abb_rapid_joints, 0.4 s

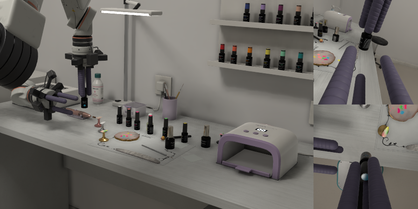R joints 148 -15 25 98 11 -53 169, 557 21 167, 2 0 -100, 83 -56 2, 15. L joints 108 40 25 99 71 -77 79, 551 84 118, 0 -100 0, -87 0 50, 44. Torso joints 660. Camera -436 -976 501, 79 56 -26, 58 -81 3
T_ROB_R: MoveAbsJ [148.4,-14.8,25.1,98.4,11.0,-53.5,168.8], vmax, fine, tool0;
T_ROB_R: g_MoveTo 15.3;
T_ROB_L: MoveAbsJ [108.2,40.4,25.0,99.0,71.1,-76.7,79.1], vmax, fine, tool0;
T_ROB_L: g_MoveTo 44.1;
Set_torso [660.1];

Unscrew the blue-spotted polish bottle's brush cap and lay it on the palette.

T_ROB_R: MoveAbsJ [148.4,-14.8,26.1,97.9,11.5,-55.6,172.0], vmax, fine, tool0;
T_ROB_R: g_MoveTo 0.3;
T_ROB_L: MoveAbsJ [108.1,40.4,25.1,98.9,71.1,-76.8,79.2], vmax, fine, tool0;
